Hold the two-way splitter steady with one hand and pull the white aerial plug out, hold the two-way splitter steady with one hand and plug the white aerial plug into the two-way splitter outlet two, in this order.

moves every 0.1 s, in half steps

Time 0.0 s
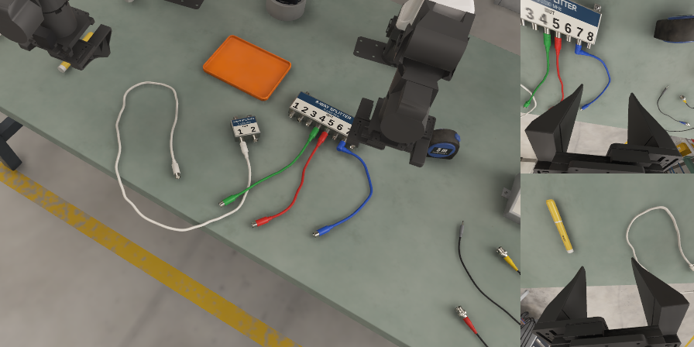C561 R430663407500600499594499467075 L570663359499600499595501468075

L500500500500500500466
R510500496500498500500
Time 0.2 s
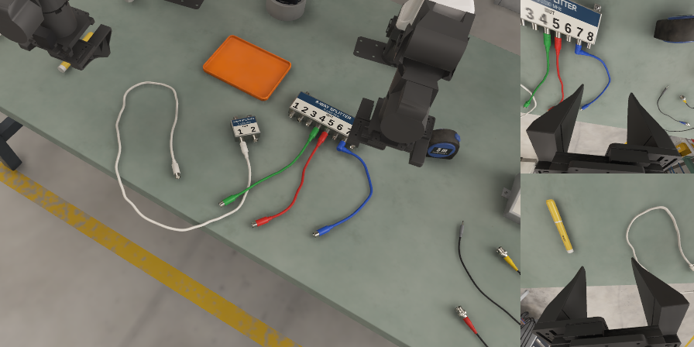C561 R430663407500600499594499467075 L570663359499600499595501468062

R527502491498494500500 L498500500500498500500
R558506480496488501500 L496498501500496502500
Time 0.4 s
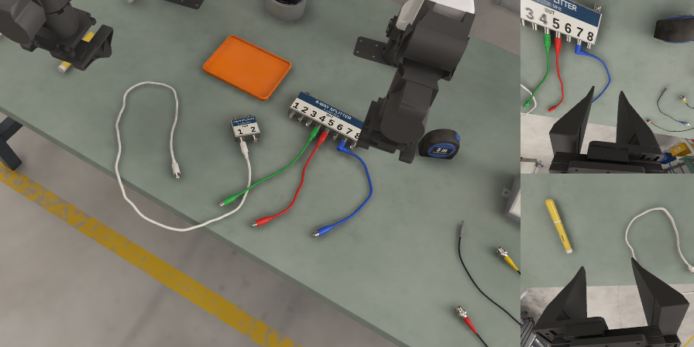C561 R432663407501600499595499469075 L570663359499600499595501468041

R590510467492482501500 L494498499500494502500
R619510458488478502500 L492498501501490504500
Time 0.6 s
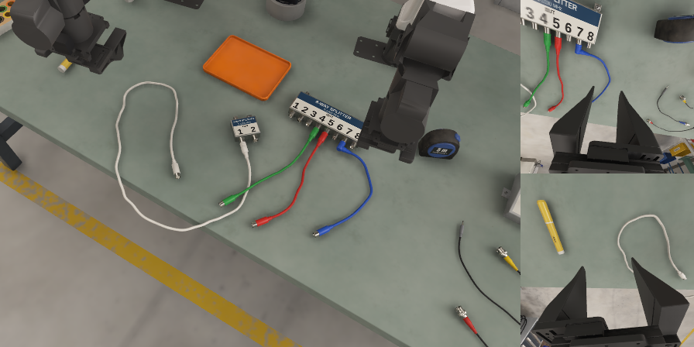C561 R439664405501600499597499475075 L570663359499600499595501469041

R634512453486478500500 L490500502503490504500
R642516452486480500500 L488500504503488506500
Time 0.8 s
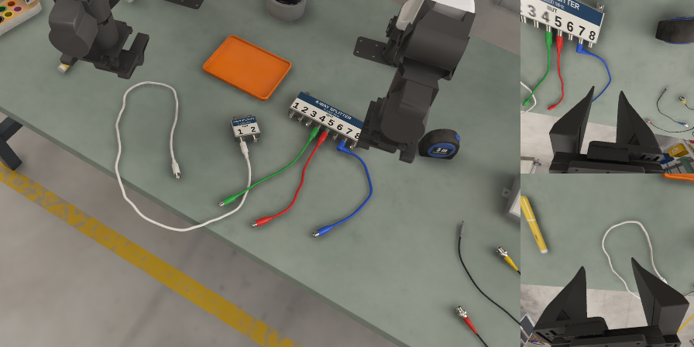C561 R450665402501600496598499482075 L570663359498600499596502471041

R644518452486480500500 L486500502503488506500
R644522450486482500500 L486500502503488506500
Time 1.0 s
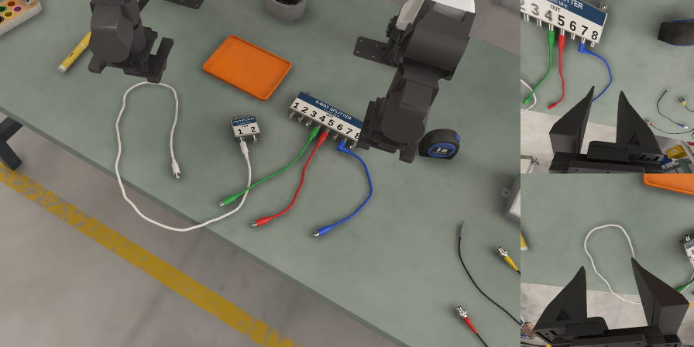C561 R461666399501600494599498489075 L569663359497600500596503473041

R643524448486482500500 L484500503503488506500
R643526448486480500500 L484502503503488506500
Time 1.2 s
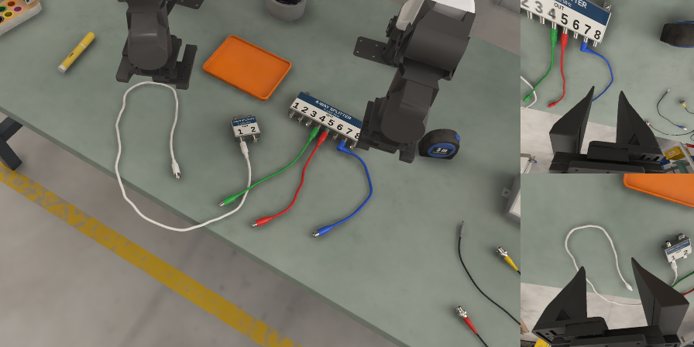C561 R472668396502600491600498496075 L568663359496600500597504475041

R646528452484480501500 L482502503505488505500
R642532454486478502500 L482502503505488505500
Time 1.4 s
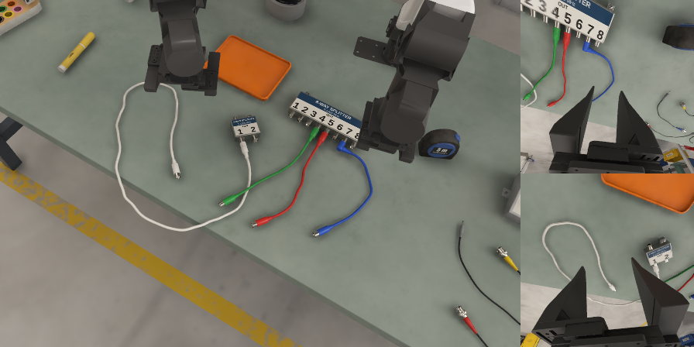C561 R483670393503599488600498503075 L567663359495600500597505477041

R635534455486476502500 L483500505505486505500
R614536455484476503500 L485500507
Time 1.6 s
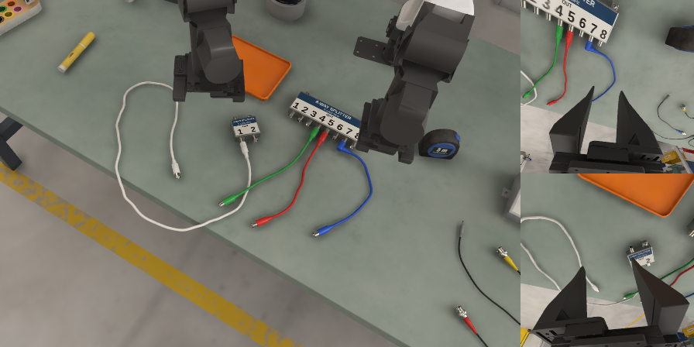C561 R494673390504599485599498510075 L566663359494600501598506479041

R590538459484474503500 L485500509503488506500
R563536465486476502500 L487500506503490504500
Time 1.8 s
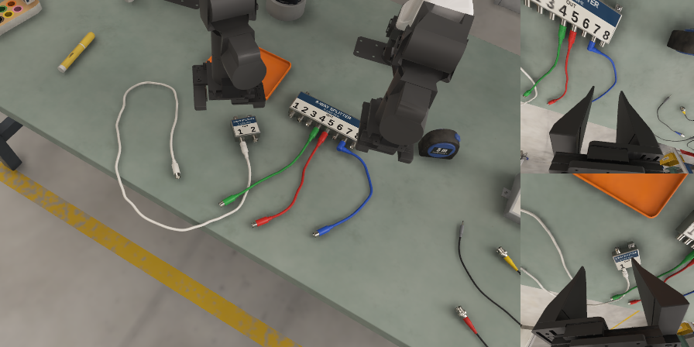C561 R501675388504598483599499516075 L565663360493600502598507482041

R540530471488478502500 L489500506503490504500
R520522476490484500500
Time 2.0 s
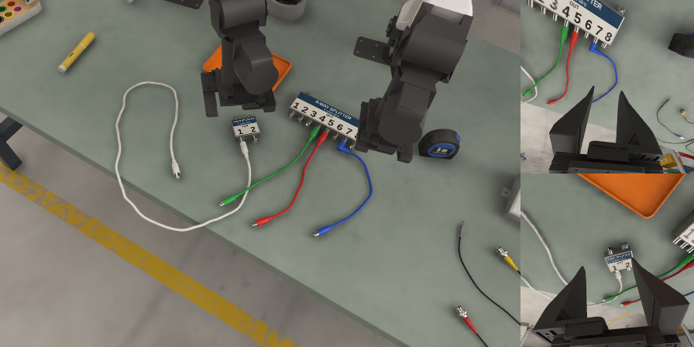C561 R504678387505598481598499521075 L565664360493600502598507483041

R509512482492488501500
hold
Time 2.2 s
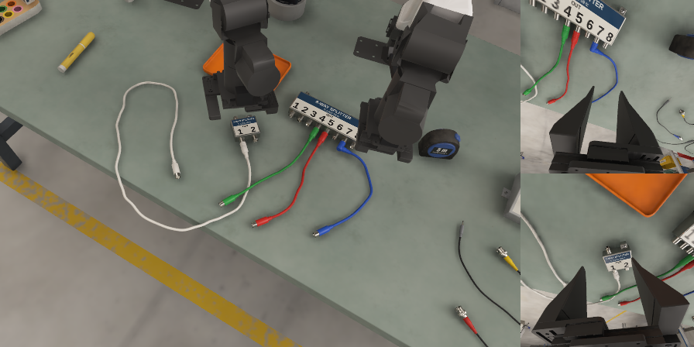C561 R505678386506598480597499524075 L565664360493600502598507484041

hold
R501504492
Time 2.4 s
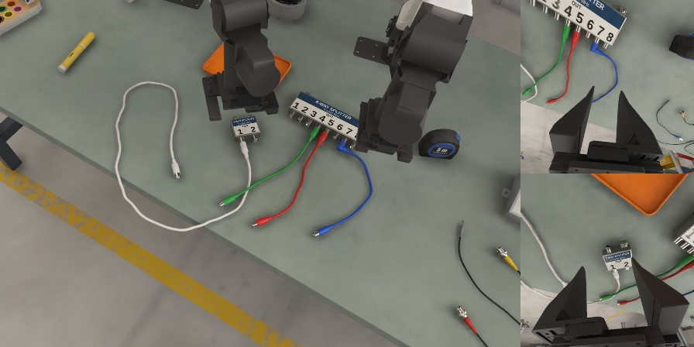C561 R505678385506598479597500524075 L565664360493600502599508485041

R507508493496496499500
R515514491493494497500
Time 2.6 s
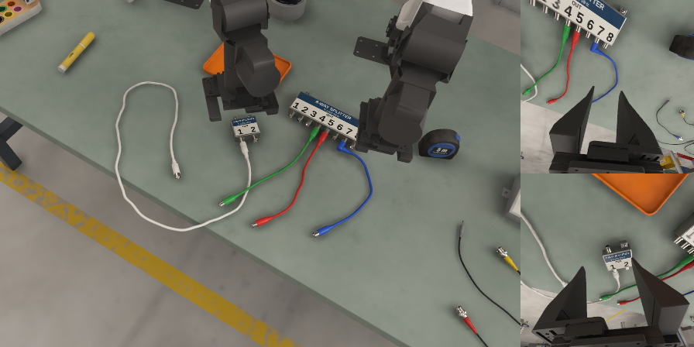C561 R505679385506598479597500525075 L565664360493600502599508485041

R525528490487492496500
R534536486483490493500
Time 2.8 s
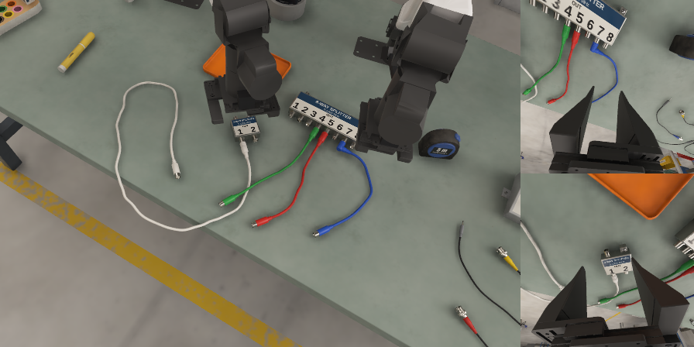C561 R507682386506598479596500526075 L565664360493600502599508485041

R533542480
R528544471483494493500
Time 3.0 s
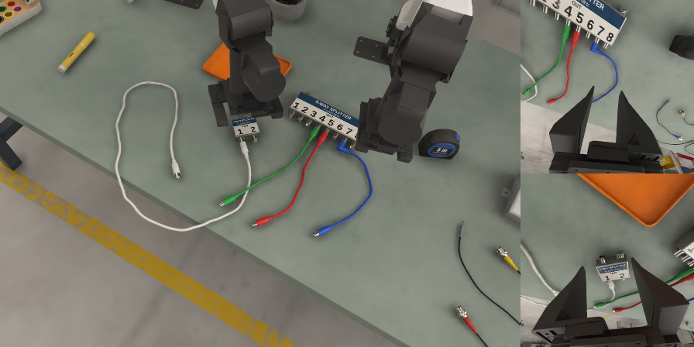C561 R508685386507597477596499528075 L565664360493600502599508485041

R521536468 L496500501
R516528473
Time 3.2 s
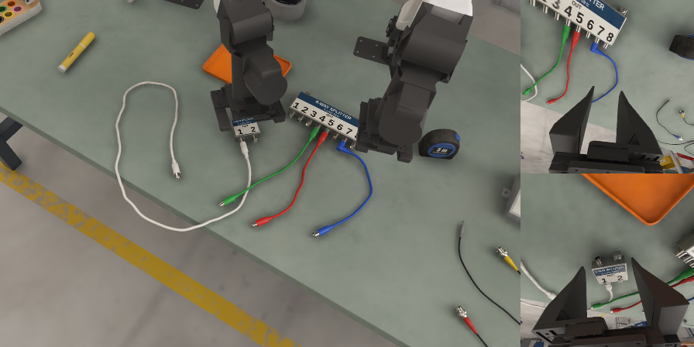C561 R510688385509596474596499529075 L565664360493600502599508485041

R511520480
hold
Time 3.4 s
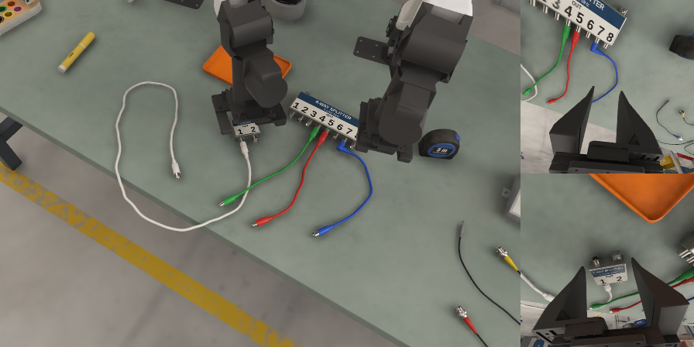C561 R510689383510596473596499529075 L565664360493600502599508485041

R505508491496498499500
R501506496498498498460
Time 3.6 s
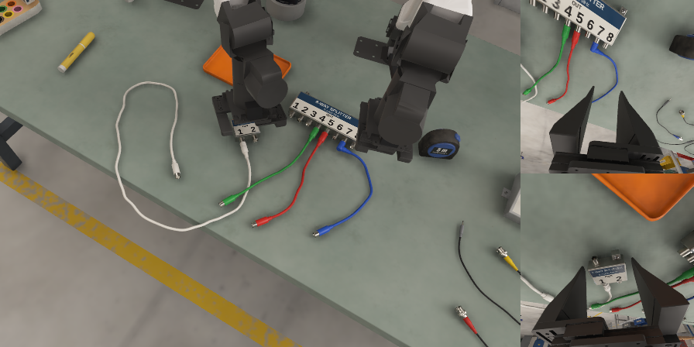C561 R511689383510596472596498529075 L565664360493600502599508485041

R501504496498498500460
R501502496498498500460
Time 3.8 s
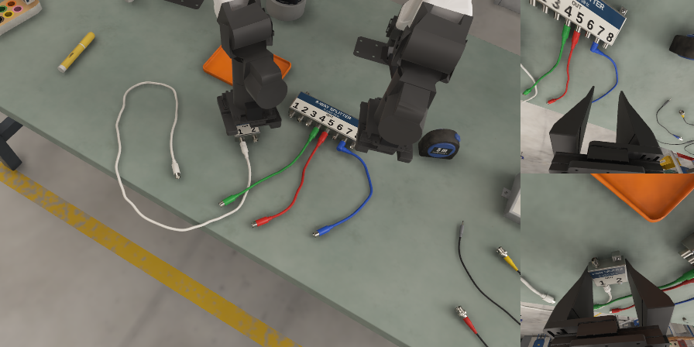C561 R511690383510596472596498529054 L565664360493600502599508485041

R501500496498498500490
R501500496498498500490
R501500496498498500490
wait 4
R501486496
R499470494
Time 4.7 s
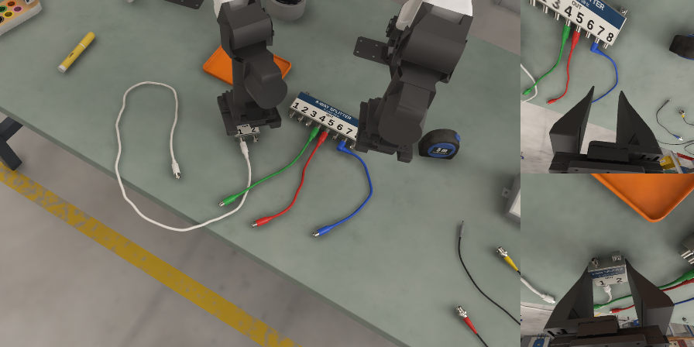C561 R511690383510595472596498529054 L565664360493600502599508485041

R489456498494494511500
R477450508492488524500 L496500501500498502500
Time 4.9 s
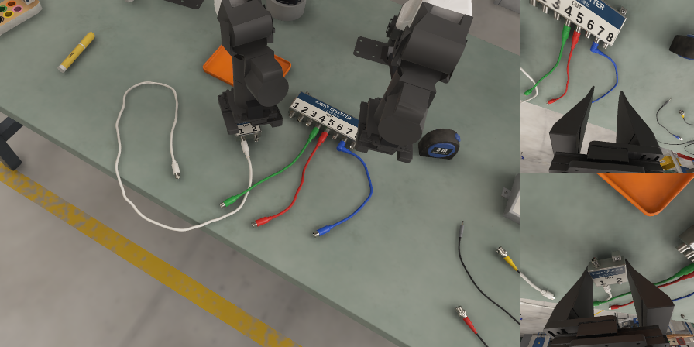C561 R511687382510595471596499529054 L565664360493600502599508485041

R468454513489482542500 L496498501503490506500
R462462512485478555500 L494498501506480509500
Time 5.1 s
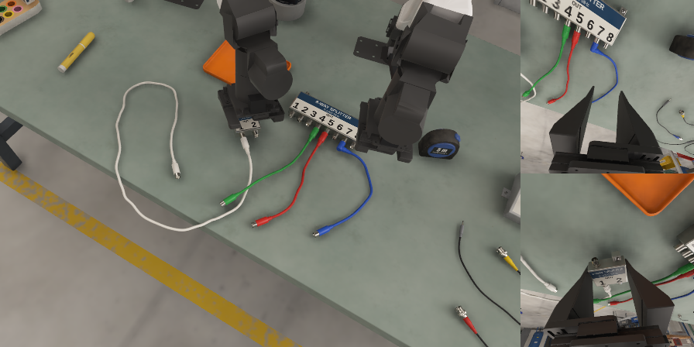C561 R510684383506595469595505532054 L565664360493600502599508485041

R457470509481476566500 L490498502512462514500
R452474506478476573500 L484500503519446519500
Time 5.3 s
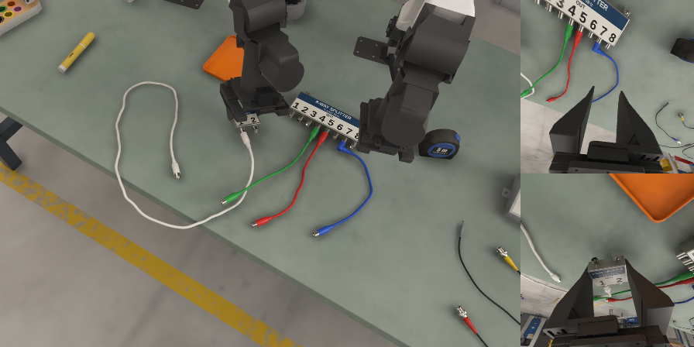C561 R509682384496594466591517537054 L565663360490599503599510491041

R448474503476476575500 L467500508526434522500
R447470499474474575500 L441498514532428523500
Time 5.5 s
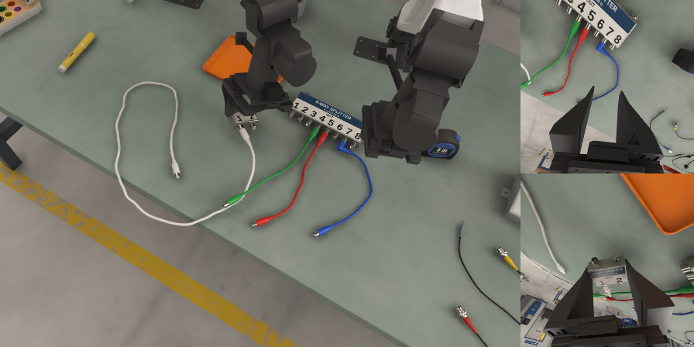C561 R507682386483591461585533541054 L564664360486599505599514504041

R447466499472474576500 L408492519536428522500
R449460496470474574500 L380488522540430520500
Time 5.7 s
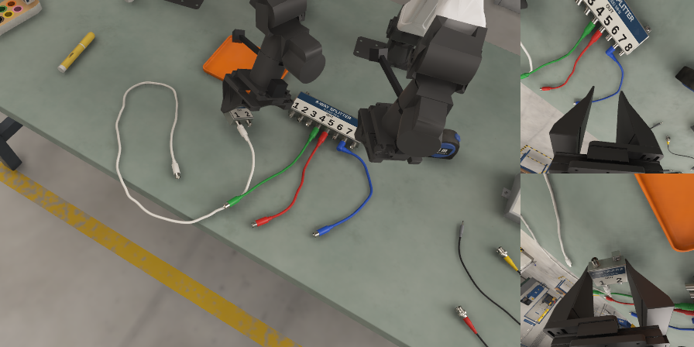C561 R504681387471585457575548545054 L560664361480597509596518520041

R452458492468474574500 L360486525537436516500
R456454489467474572500 L350486527535444513500
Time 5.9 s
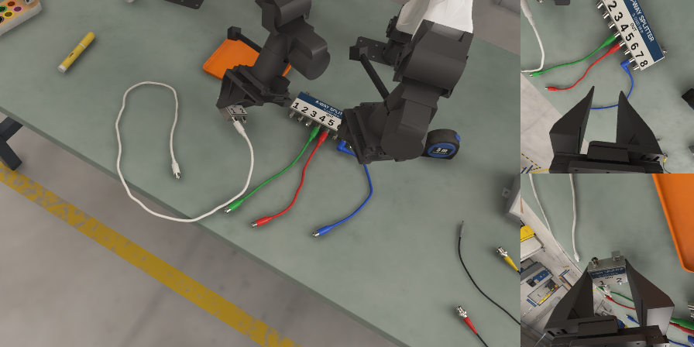C561 R501680389461578451563562547054 L551663362474596514592520534041

R461454486467474570500 L349488531532450509500
R465454485468476564500 L347490533529456505500
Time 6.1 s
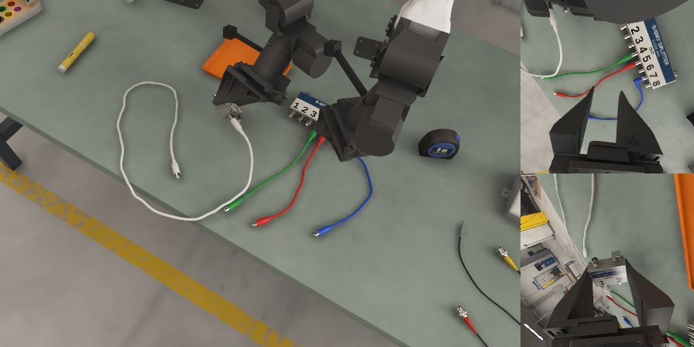C561 R498679389452568444549573547054 L541662365471594518588519544041

R475458482472480553500 L349496533525460504500
R483462481476484540500 L353502532523462504500
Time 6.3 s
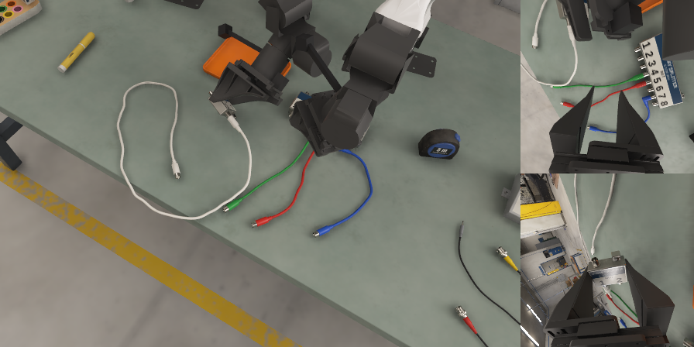C561 R496677390447558438535581546054 L530662368469592521584517552041

R493466481480490526500 L371508529521466503500
L390510524519470503500
